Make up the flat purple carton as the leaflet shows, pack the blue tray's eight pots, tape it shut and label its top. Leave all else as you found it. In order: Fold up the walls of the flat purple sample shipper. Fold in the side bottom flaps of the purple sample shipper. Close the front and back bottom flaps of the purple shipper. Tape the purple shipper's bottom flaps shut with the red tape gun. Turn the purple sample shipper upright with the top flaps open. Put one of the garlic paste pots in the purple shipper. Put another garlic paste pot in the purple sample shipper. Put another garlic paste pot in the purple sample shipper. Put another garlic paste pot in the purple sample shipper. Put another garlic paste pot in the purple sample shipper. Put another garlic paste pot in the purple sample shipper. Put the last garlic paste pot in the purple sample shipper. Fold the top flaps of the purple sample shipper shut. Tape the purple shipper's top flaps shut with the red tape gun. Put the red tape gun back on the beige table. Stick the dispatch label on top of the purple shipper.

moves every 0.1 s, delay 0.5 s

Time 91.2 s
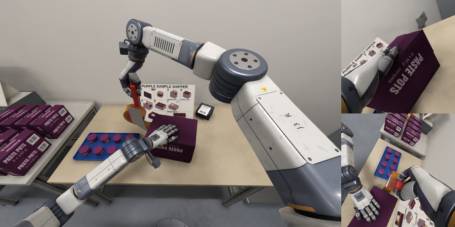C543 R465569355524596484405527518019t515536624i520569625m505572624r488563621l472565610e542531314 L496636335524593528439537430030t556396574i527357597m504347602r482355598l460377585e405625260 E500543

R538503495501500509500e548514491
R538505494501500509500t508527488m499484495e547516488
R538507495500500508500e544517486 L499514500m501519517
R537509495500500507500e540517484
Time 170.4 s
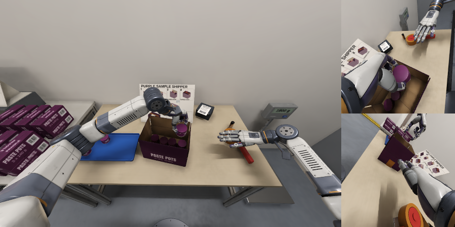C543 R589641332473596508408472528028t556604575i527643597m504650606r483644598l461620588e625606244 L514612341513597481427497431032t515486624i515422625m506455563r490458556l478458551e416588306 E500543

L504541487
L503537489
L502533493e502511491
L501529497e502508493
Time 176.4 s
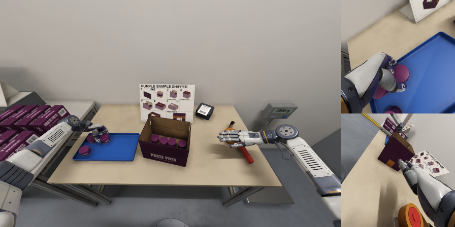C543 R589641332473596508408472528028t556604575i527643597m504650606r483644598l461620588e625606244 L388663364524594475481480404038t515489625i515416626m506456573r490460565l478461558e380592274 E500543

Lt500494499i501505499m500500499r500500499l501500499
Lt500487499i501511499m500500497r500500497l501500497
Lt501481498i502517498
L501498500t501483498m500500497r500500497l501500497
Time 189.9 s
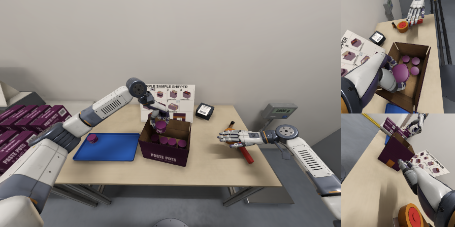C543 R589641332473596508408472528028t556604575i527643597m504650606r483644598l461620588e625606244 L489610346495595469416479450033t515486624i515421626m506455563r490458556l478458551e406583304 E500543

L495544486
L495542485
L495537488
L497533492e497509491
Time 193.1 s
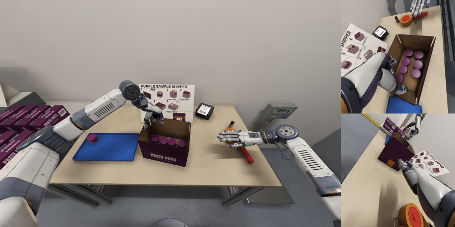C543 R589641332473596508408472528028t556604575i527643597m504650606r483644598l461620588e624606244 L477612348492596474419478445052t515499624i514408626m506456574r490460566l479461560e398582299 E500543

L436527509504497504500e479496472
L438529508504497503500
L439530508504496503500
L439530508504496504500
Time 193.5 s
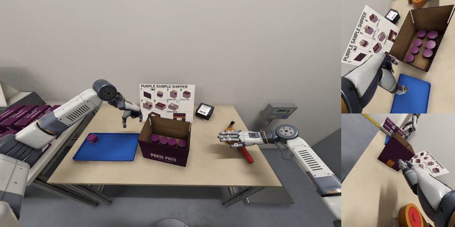C543 R589641332473596508408472528028t556604575i527643597m504650606r483644598l461620588e625606244 L448614353484597483429477433052t515499624i514408626m506456574r490460566l479461560e383579287 E500543

L438530509504496504500
L437530509504496504500
L438530508504496504500
L439530508504496504500
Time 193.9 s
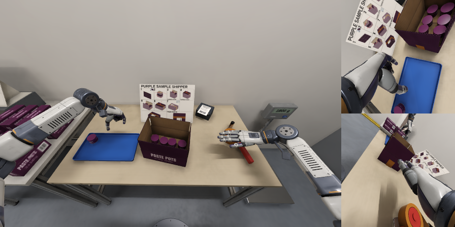C543 R589641332473596508408472528028t556604575i527643597m504650606r483644598l461620588e625606244 L422624357480597488434477428052t515499624i514408626m506456574r490460566l479461560e375578276 E500543

L445527507504497503500
L451524507503497503500e503504503
L462518505503498503500
L472514504502498502500
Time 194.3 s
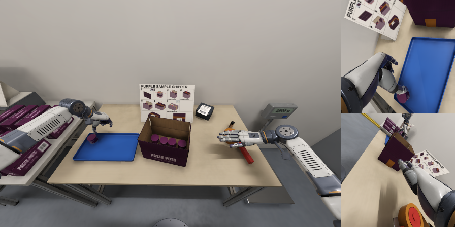C543 R589642332473596508408472528028t556604575i527643597m504650606r483644598l461620588e625606244 L397636361476597491439478424052t515499624i514408626m506456574r490460566l479461560e372579269 E500543

L485508502
hold
L499500500501500501500
hold
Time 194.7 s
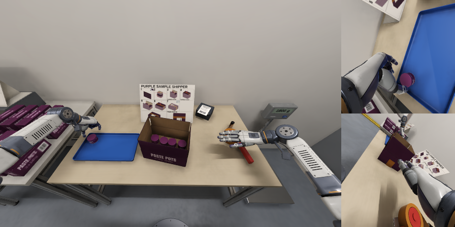C543 R589641332473596508408472528028t556604575i527643597m504650606r483644598l461620588e625606244 L374647364472596494444479420052t515499624i514408626m506456574r490460566l479461560e372581269 E500543

hold
hold
L502509499t500498500
L503518498t500493501i501506501m500500498r500500499l500499498
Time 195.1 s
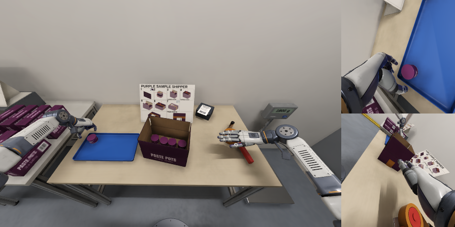C543 R589641332473596508408472528028t556604575i527643597m504650606r483644598l461620588e625606244 L366651365471596495446479419052t515499624i514408626m506456574r490460566l479461560e373583270 E500543

L504523498t500498500i501501500m500501500r499500500l500500499
L502521499t500493500i500507500m500500499r500500499l500500499
L502520500t500500499i500498500m500500501r500500501l500500501
L500517500t500493500i500505500m500500499r500500499l500500499
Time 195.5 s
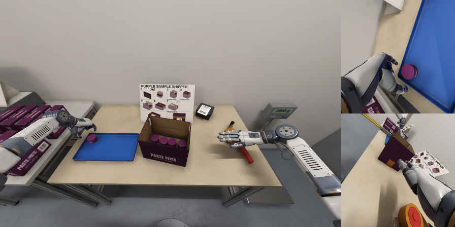C543 R589641332473596508408472528028t556604575i527643597m504650606r483644598l461620588e625606244 L366651365470595496446479419052t515499624i514408626m506456574r490460566l479461560e373583270 E500543

L501510500t500497500i500501499m500500501r500500501l500500501
L500504500t500496500i500500499
Lt500497500i500503500
Lt500497500i500505500
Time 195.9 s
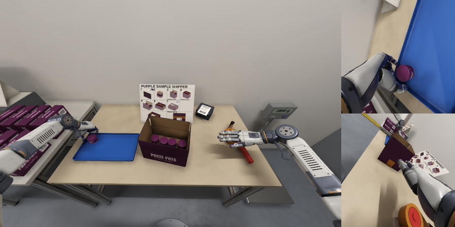C543 R589641332473596508408472528028t556604575i527643597m504650606r483644598l461620588e625606244 L367659364470595496446479419045t515494625i515412626m506457574r490460565l479461559e375586270 E500543

Lt500497500
Lt500502500i500504500
Lt500501500i500501500
Lt500494500i500506500m500500499r500500499l501500499
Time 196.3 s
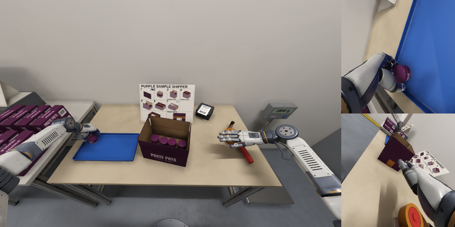C543 R589641332473596508408472528028t556604575i527643597m504650606r483644598l461620588e625606244 L367664364470595496446480419039t515489625i515414625m506457574r490460566l478461559e376588271 E500543

Lt501486499i501513499m500500497r500500497l501500497
L500498500t501482498i501517498
L502488500m500500497r500500497l501500497
L505476500t501482497i502519497m500500497r500500497l501500497
L510465499m500500497r500500497
L517461498m500500497r500500497l500500498
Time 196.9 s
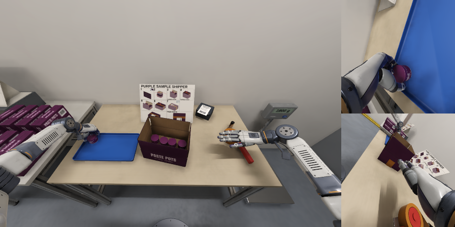C543 R589641332473596508408472528028t556604575i527643597m504650606r483644598l461620588e625606244 L367664364470595496446480419034t515487625i515420626m506457574r490460566l479461559e376588271 E500543

L530461497500502500500m500500497r500500497l500500498
L542464496499504500500
L553466495499505500500m500500497r500499498l500499498e495487499
L560466495499506499500
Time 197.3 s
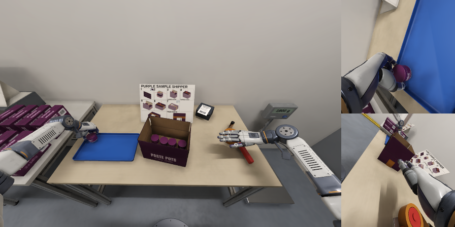C543 R589641332473596508408472528028t556604575i527643597m504650606r483644598l461620588e625606244 L369658364470595496446480419032t515486625i515420626m506456569r490460562l479461555e375586270 E500543

L563466494500506499500
L563466494500506499500m500499498r499499499l500499499
L563466494499506500500
L563466494499505500500
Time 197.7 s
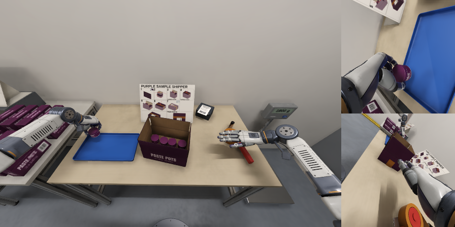C543 R589641332473596508408472528028t556604575i527643597m504650606r483644598l461620588e625606244 L382642363469595497443479420032t515485624i515420626m506456566r490460558l479461553e371580267 E500543

L564466494499505500500r500498499l500499500
L564466494500506499500
L564470493500506500500e521497532
L566476491500506500500
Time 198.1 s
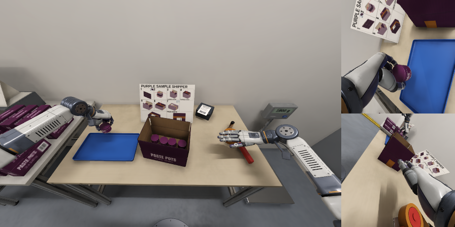C543 R589641332473596508408472528028t556604575i527643597m504650606r483644598l461620588e625606244 L407628360470595500437480425033t515485624i515420626m506456563r490459557l478459551e371577269 E500543

L567484489499506500500
L566492488499506499500
L561498488499506500500
L555502488500505500500
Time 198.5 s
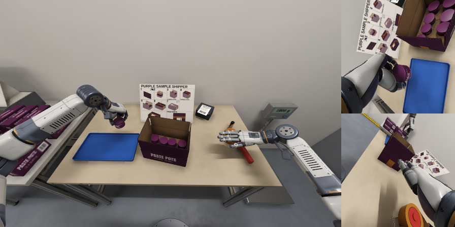C543 R589641332473596508408472528028t556604575i527643597m504650606r483644598l461620588e625606244 L432615358470595502431480430033t515485624i515420626m506455563r490457556l478458551e376578278 E500543

L545502490500504500500
L534502492500503499500
L519501496
hold
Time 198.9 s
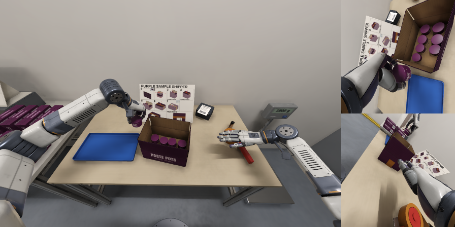C543 R589641332473596508408472528028t556604575i527643597m504650606r483644598l461620588e625606244 L459609353470595504426479437033t515485624i515420626m506455563r490457556l478458551e387578292 E500543

hold
hold
hold
L500515500
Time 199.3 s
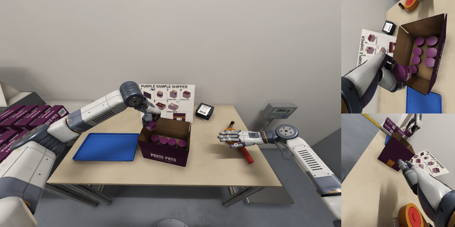C543 R589641332473596508408472528028t556604575i527643597m504650606r483644598l461620588e625606244 L476610350470595506422479440033t515485624i515420626m506455563r490457556l478458551e398581300 E500543

L500531500
L499546499
L498549499e497518489
L496550496
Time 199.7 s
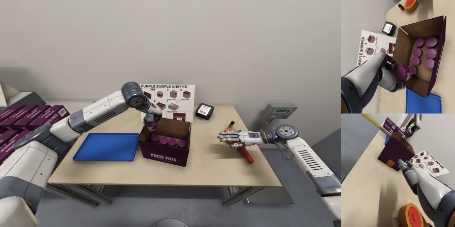C543 R589641332473596508408472528028t556604575i527643597m504650606r483644598l461620588e625606244 L477610350471595505422480440033t515485624i515420626m506455563r490457556l478458551e400581301 E500543

L494547494
L492545492
L491543491
L492538493
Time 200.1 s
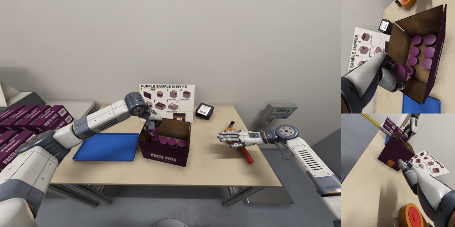C543 R589641332473596508408472528028t556604575i527643597m504650606r483644598l461620588e625606244 L477623350471595505422479441033t515485624i515420626m506455563r490457556l478458551e399586298 E500543

L495533495
L498529497
L500526499
L500524500
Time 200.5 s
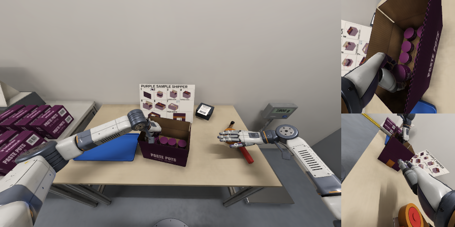C543 R589641332473596508408472528028t556604575i527643597m504650606r483644598l461620588e625606244 L474642347471595505422479441033t515485624i515420626m506455563r490457556l478458551e397593292 E500543

L500520500500500501500t500487498i501515498
L500512500t500496500i500505500
L500505499501500500500t500501500i500499500
Lt500503500i500497500
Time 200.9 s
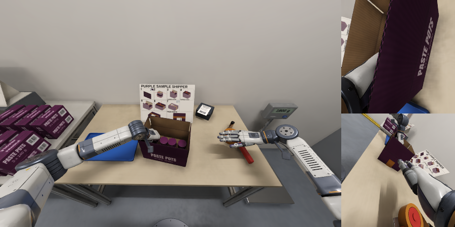C543 R589641332473596508408472528028t556604575i527643597m504650606r483644598l461620588e625606244 L472656345471596505422480441033t515485624i515420626m506455563r490457556l478458551e396599288 E500543

Lt500505500i500495500
Lt500506500i500495500m500501505r500501502l501502502
Lt500504500i500497500m500502507r500502506l500501503
Lm500502507r500501504l501502506
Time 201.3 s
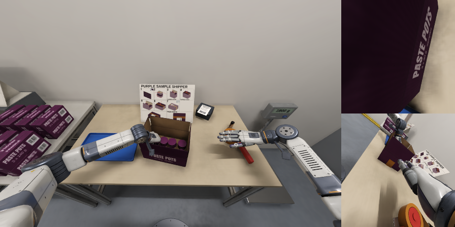C543 R589641332473596508408472528028t556604575i527643597m504650606r483644598l461620588e625606244 L472662346470595505422478441034t515486624i515420626m506455563r490457556l478458551e398602287 E500543

L499498500t500501500i500499500m500500506
L500483501m500499504r500500502l500500503e496491504
L500465502t500504500i500496500m500499503l500500502
L504449505r500500502l500500502
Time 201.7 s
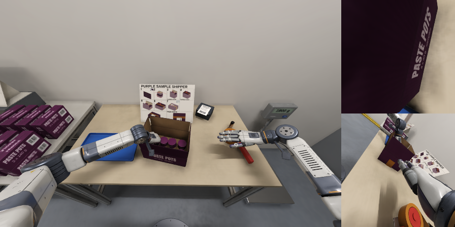C543 R589641332473596508408472528028t556604575i527643597m504650606r483644598l461620588e625606245 L472662346470595505422479441042t515492624i515414626m506456566r490458557l478459552e398602287 E500543

L508442506t500507500i500493500r500500502
L511435510t500516498i500485498r500500502
L512431511i500486498r500500502
L508431508t500510499
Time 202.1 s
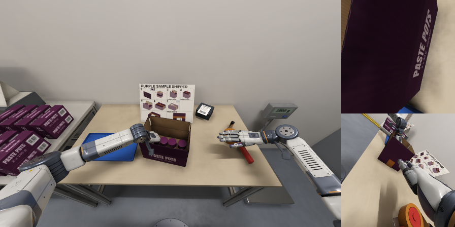C543 R589641332473596508408472528028t556604575i527643597m504650606r483644598l461620588e625606244 L472658345470595505422479441044t515494624i515413626m506457573r490459562l478460557e397601287 E500543

L503434503r500501501e504469518
L501443500r500501501
L500454500
L500475500
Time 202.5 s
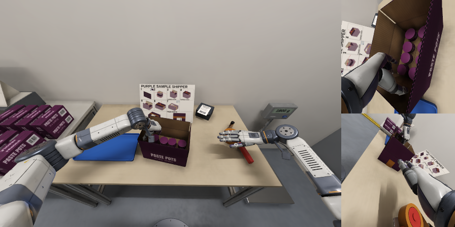C543 R589641332473596508408472528028t556604575i527643597m504650606r483644598l461620588e625606244 L475634349470595506422480440063t515506624i515399625m506457574r490459564l478461559e397593293 E500543

L500491501
hold
hold
hold
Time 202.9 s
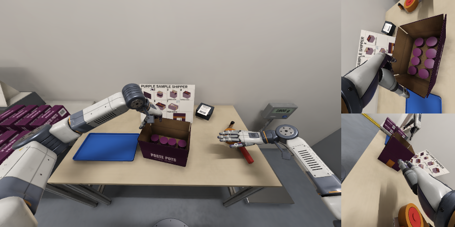C543 R589641332473596508408472528028t556604575i527643597m504650606r483644598l461620588e625606245 L477609350470595506422480440072t515513623i515394624m506457574r490460566l478461559e399581300 E500543

L500500500t500501500i501498499m500500501
Lt500506497i502492496m499496512r500501505l500501501
Lt499514493i504483491m498473535r498491529l501502514
Lt499519488i504480487m498435537r496455547l497480540
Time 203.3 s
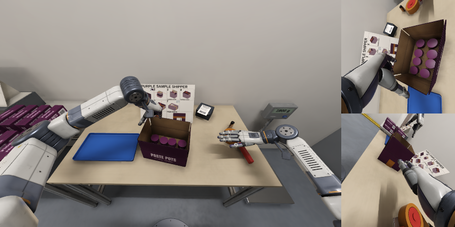C543 R589641332473596508408472528028t556604575i527643597m504650606r483644598l461620588e625606244 L477605350470595506422479440072t515513623i515394624m506457574r490460566l478461559e400578302 E500543

Lt500517488i504481486m499422519r494418533l492438539
Lt500510490m500446500r499428510l489416507
Lt501505495i501494494m500477494r502460493l494440486
Lt501502497m500490495r503484493l499473481
Lm500494497r501490495l500492491
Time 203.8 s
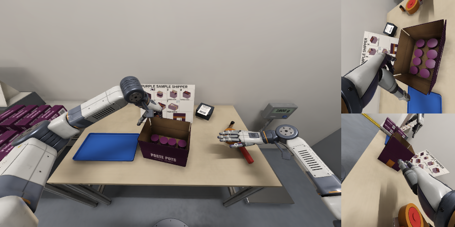C543 R589641332473596508408472528028t556604575i527643597m504650606r483644598l461620588e625606244 L477605350470595506422479440093t515522618i518385620m505442601r490457587l479463569e400578302 E500543

R495500501 L499503496498508497500r500493496
R487501503 L496510490496521493500
R478502505 L493516485494530490500
R470503506 L493518483493534489500
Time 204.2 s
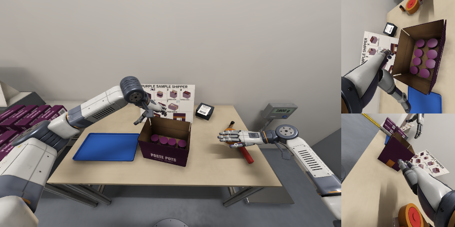C543 R589641332473596508408472528028t556604575i527643597m504650606r483644598l461620588e625606244 L477605350470595506422479440096t515536607i521371608m504375611r487378609l469381590e400578302 E500543

R466503507 L494518484492535488500
R464503508 L495518486492535488500
R464503509 L496522488493530490500
R463504509 L497530488495523493500
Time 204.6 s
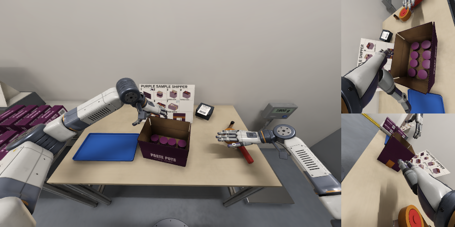C543 R586642333473596508408472528028t556604575i527643597m504650606r483644598l461620588e624607245 L476607347476597507412482456096t516537606i521370607m504370608r487369605l469375583e397580300 E500543

R466503508 L498536491497514496500
R471502506 L500540495
R476500505 L504534498
R480497504 L510523498500500500500
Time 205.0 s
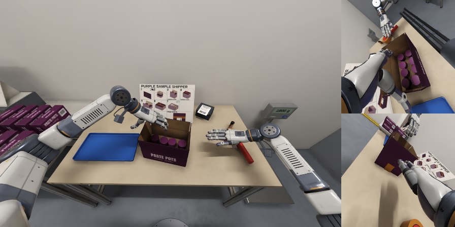C543 R572643336473596508408472528028t556604575i527643597m504650606r483644598l461620588e620610248 L474615341494600503400494505096t516537606i521370607m504370608r487369604l469375583e393585293 E500543

R481496504 L511511498
R481498504
R479501505 Lt499499501
R478505505
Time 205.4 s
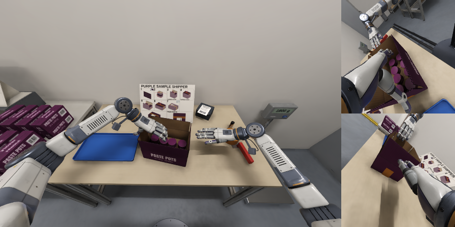C543 R560644339473596508408472528028t556604575i527643597m504650606r483644598l461620588e615615253 L474630338500600500402500522096t516537606i521370607m504370608r487369604l469375583e394592291 E500543

R477509506
R477513506m499504494
R479518505m499505493 L505503499
R481523504m498505493 L515506497
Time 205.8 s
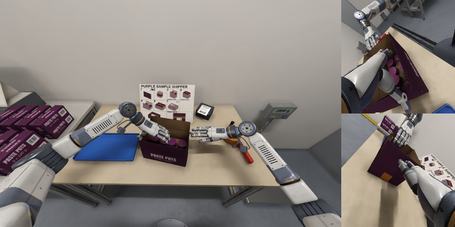C543 R551643340473596508408472528028t556604575i527643597m505650606r483644598l461620588e612616257 L477633337499600500402499522096t515537606i521370607m504370608r487369604l469375583e396595291 E500543

R485527503m498505493 L522511495e511505505
R491529502m498504493 L524515495e512506505
R496525501m499503494 L522519495
R499515501m499502495 L519524495
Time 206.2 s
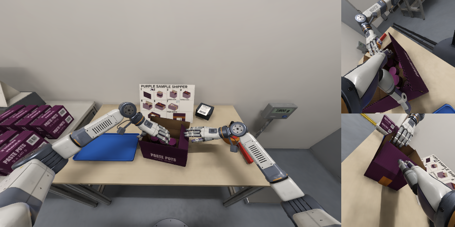C543 R543647343472596508408471528028t556604575i527643597m505650606r483644598l461620588e607619260 L477633337499600500402499522096t515536606i521370607m504370608r487369604l469375583e396595291 E500543

Rm499499498 L516529496
Rm499500497r499500500 L512533497t501500500
R500503500499500498500m499501495 L507534499
Ri499499501 L502533500
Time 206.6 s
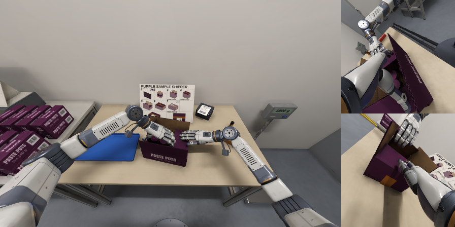C543 R538656343472596508408470527030t556604575i527643597m504655601r483644598l461621588e602623260 L485637335499600500402499522096t514536606i521370607m504370608r487369604l469375583e400597293 E500543

R500501501m500502499 L499527500t501499501
Rm501497506 L499518499m499502502
Rm501496507
Rm501497505 Lm500505504
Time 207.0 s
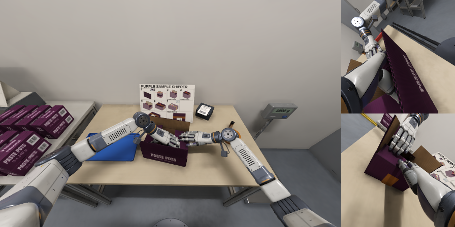C543 R538658344472596509408471527031t556604575i527644596m504655598r483645597l461621588e601623260 L491648334499600500403499522096t514537606i521370607m504369608r487369604l469375583e405601293 E500543

Rm500499502 Lm500505504
Lm500505503
Lt501498502m500505503
R500500501
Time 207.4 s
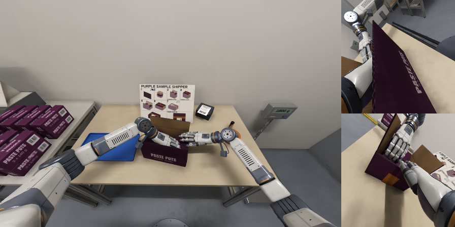C543 R538659343473596508408472528030t556604575i526643597m504656598r482645597l461621588e601623260 L492655334500600501403500522096t515537605i521370607m504366606r487369604l469375583e406605291 E500543

hold
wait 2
R499481498493502500500 Lm500502501
R499460494486504499500 Lt500498503
R499443494480506499500
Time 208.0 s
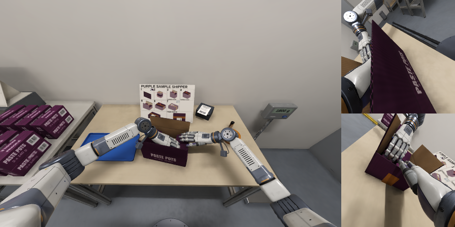C543 R538659344473596508408472528029t556604575i526643597m504654602r482645597l461621588e601623260 L492655334500600501402500522096t515537605i521370607m504370609r487369604l469375583e406605291 E500543

R497440496477507499500
R490436507475508499500 Lm500501501
R484435518473508499500
R478439529472508499500l499502497 Lt501498501m500500501
R476448535472509499500
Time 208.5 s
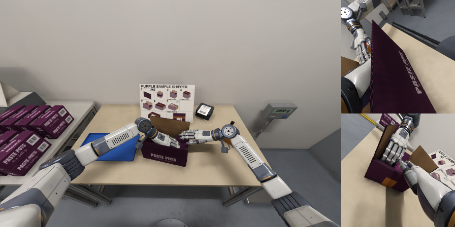C543 R537651342474597500409475532029t556604575i526643597m504654602r482645597l461621588e603621263 L492655334500600501403500522096t515537606i521370607m504371609r487369604l469375583e406605291 E500543

R477475542475508499500
R479503546477507500500
R483530535484505500500 Lm500499500
R486545518492503499500 L499503500
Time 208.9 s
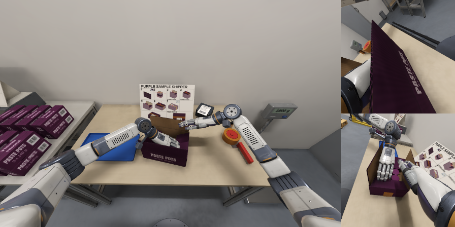C543 R534625343474592471413490548029t556604575i526643597m504654602r482645597l461621588e602612279 L492655334500600501402500522096t515536607i521370607m504371609r487369604l469375583e406605291 E500543

R490548502
R493541494
R497526487504499500500
R498511482506498499500
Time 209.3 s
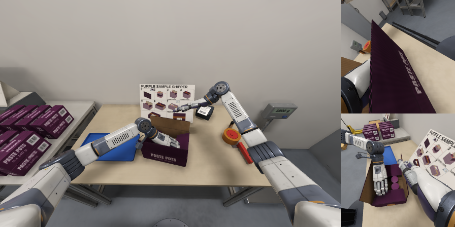C543 R525613358470576443418510557029t556604575i526643597m504654602r482645597l461621588e587600300 L492655334500600501402500522096t515536606i521370607m504371609r487369604l469375583e406605291 E500543

R500503479508496498500 Lt500499501m500499499
R500503479509495498500
R502506479510494498500i502499502
R504508479510494497500i504499502
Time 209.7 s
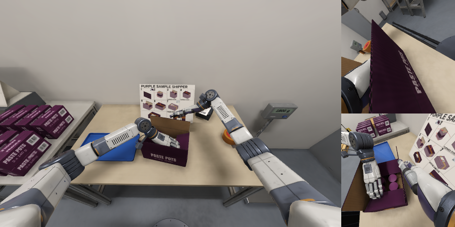C543 R520629361469572438420516558029t556604575i526643597m504654602r482645597l461621588e579602301 L492655334500600501402500522096t515536606i521370607m504370609r487369604l469375583e406605291 E500543

R509511479510493497500i504496506
R514513479510493498500
R522516481510492497500i505492510 Lm498500501
R530519482509492497500i505491512
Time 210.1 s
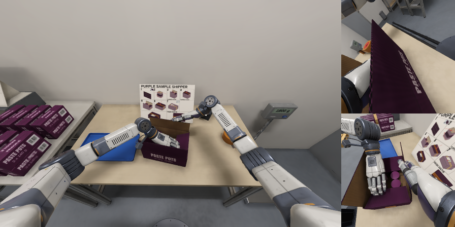C543 R520633353473578444418511556031t556604575i524646594m504654602r482645597l460621588e584608295 L492655334500600500402500522096t515536606i521370607m504370608r487369604l469375583e406605291 E500543

R535523484509492496500i506489513 Lt497500500
R536527485508493496500i506489513 Lt497501499
R533528488507493496500i506487514 L498491502t496501499
R530529490506494496500i506488513 L499475502t496502498
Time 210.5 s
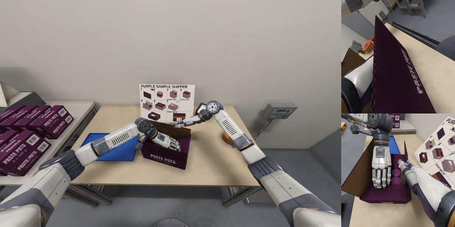C543 R523636346479587455415506552033t556604575i523650589m504654601r482645597l460621588e591612287 L492656334500600500402500522096t517536607i521370607m505369607r487369604l469375583e406605291 E500543

R522524493503496496500i504487514m501498502 L500457502t497502498
R512515494500497496500t497501500i501486515m501496505 L501445502t498502498l500498498
R505512495t498500501i500485517 L500436501t500501500l499498498
Ri499484518 L498435497t502500500m501500500l500499499e492473513
